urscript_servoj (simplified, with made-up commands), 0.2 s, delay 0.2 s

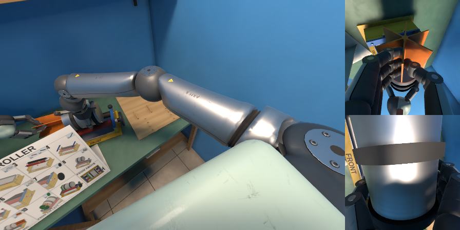R joints 84 -16 -96 47 -58 -22 148, 682 198 972, 50 18 -85, 87 -5 50, 113, tips 0 -67 146, 23 63 147, 0 64 147, -23 69 147. L joints 84 59 -88 69 -60 22 -87, 670 387 1011, 33 -47 -82, 90 -9 42, 0, tips 0 9 144, 23 -7 146, 0 -6 146, -23 -6 146. Torso joints 801. Base. Head -27 54. Camera 121 -29 1518, 53 -27 -81, -45 -89 0
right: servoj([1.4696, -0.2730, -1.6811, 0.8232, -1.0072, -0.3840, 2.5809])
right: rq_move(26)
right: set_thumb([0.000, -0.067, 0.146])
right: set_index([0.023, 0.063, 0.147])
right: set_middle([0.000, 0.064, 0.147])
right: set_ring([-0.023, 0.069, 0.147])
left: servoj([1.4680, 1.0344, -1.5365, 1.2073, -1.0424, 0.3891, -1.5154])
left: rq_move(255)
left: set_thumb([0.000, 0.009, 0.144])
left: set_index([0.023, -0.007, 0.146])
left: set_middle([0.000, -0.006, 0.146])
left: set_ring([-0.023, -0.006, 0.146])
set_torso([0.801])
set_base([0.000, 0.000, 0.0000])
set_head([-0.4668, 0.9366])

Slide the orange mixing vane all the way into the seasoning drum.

right: servoj([1.4678, -0.2692, -1.6813, 0.8263, -1.0044, -0.3843, 2.5814])
right: rq_move(56)
right: set_thumb([0.000, -0.025, 0.147])
right: set_index([0.023, 0.038, 0.149])
right: set_middle([0.000, 0.038, 0.149])
right: set_ring([-0.023, 0.057, 0.151])
left: servoj([1.4550, 1.0180, -1.5387, 1.1593, -1.0335, 0.4402, -1.5427])
left: set_thumb([0.000, -0.014, 0.131])
left: set_index([0.023, 0.005, 0.140])
left: set_middle([0.000, 0.006, 0.141])
left: set_ring([-0.023, 0.010, 0.139])
set_base([0.000, 0.000, -0.0004])
